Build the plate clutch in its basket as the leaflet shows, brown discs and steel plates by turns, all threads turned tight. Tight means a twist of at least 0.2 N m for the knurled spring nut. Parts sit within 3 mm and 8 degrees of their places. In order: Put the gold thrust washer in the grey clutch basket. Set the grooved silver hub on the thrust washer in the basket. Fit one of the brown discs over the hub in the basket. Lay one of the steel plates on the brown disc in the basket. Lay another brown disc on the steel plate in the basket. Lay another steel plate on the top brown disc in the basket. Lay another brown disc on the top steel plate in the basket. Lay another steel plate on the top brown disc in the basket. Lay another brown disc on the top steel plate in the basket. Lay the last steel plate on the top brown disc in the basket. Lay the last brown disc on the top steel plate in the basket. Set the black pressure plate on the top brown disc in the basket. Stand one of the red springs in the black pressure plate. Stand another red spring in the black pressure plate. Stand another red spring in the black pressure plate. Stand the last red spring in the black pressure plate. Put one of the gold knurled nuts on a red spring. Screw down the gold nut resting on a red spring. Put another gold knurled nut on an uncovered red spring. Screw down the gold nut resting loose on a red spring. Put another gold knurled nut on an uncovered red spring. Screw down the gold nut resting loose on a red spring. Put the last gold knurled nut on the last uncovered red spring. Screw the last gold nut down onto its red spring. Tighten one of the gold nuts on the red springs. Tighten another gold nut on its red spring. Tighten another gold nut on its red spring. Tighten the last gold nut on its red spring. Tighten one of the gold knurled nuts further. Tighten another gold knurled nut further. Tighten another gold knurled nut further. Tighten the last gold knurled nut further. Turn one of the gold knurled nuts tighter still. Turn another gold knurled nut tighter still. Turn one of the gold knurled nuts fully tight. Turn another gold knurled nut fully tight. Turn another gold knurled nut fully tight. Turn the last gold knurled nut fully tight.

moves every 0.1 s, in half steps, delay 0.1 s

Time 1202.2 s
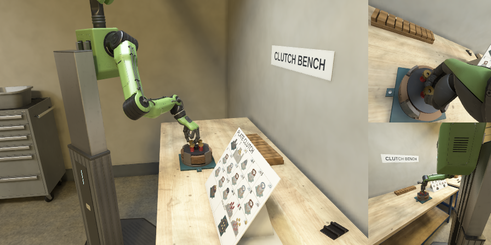C519 R502636572492600505590509457016t512533623i523564625m504565625r490543556e447572517

hold
R492502502500508502500
R494502501500514502500
R492502502500516502500t508529487
R490502502500514502500
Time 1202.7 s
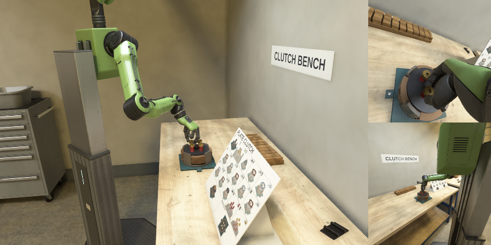C519 R503636572492600505587509452017t511532623i523563625m504564625r490543556e447573518

hold
hold
R490502500500510502500t510530487i498482493
R492502500500514502500
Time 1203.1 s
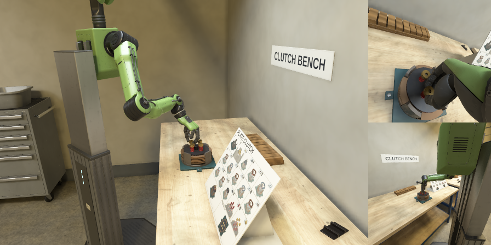C519 R503636572492600506585510448017t511532623i523563625m504565625r490543556e447574519

R490502500500516502500
R490502502499516502500
R490502502t511529487i496481492
hold
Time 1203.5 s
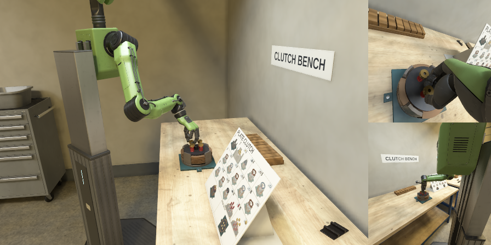C519 R502636572492599506579510440015t511533623i525563625m504564625r490543556e447575521

R490502502500502502500
hold
Ri495479492
R494502501500508502500
R494502501500514502500t512528487i494479491
R492502502500516502500
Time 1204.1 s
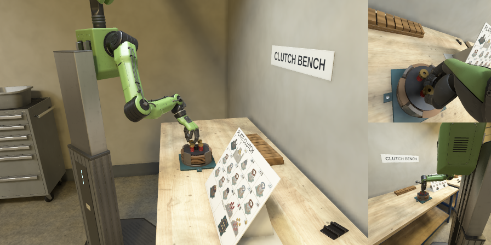C519 R502636572492599507578510439015t512534623i526563625m504563625r490543556e447576522

R490502502499516502500
R490502502t513528487i496480492
hold
Ri496479492
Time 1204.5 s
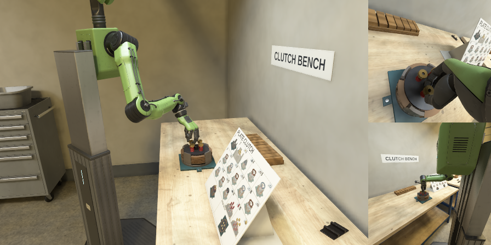C519 R502636572492599507573510432015t512533623i525564625m504564625r490543556e447577524

Ri495478491
R499498502500500500500
hold
Rt514529487
